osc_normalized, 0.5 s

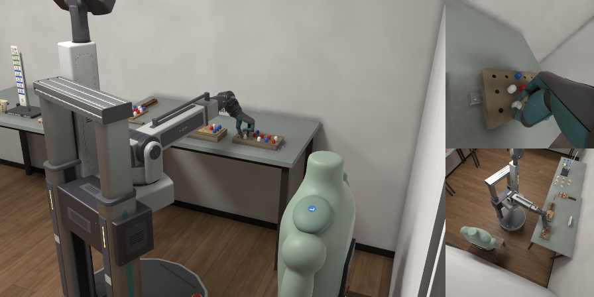R 698 18 825, 0 0 -100, 91 -42 0, 1, tips 15 34 122, 16 62 122, 6 36 87, -8 32 78, -18 32 70. Base. Camera -931 -1347 1673, 67 62 -40, 69 -73 2

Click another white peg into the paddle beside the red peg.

[-0.001, -0.003, 0.004, 0.000, 0.000, 0.000, 1.00, 0.011, 0.080, -0.037, 0.007, -0.053, -0.012, 0.001, -0.017, -0.037, 0.000, -0.008, -0.031, 0.013, -0.004, -0.032, 0.000, 0.000, 0.000]
